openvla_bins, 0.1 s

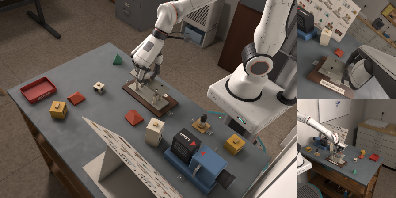R 3 -80 1089, 1 67 74, -73 51 -45, 0, tips 24 51 155, 27 79 157, 9 64 89, -15 60 80, -32 59 73. Camera 849, 6 -68 -73

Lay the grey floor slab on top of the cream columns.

128 129 129 126 131 128 0 128 128 128 128 128 128 128 128 128 128 128 128 128 128 128
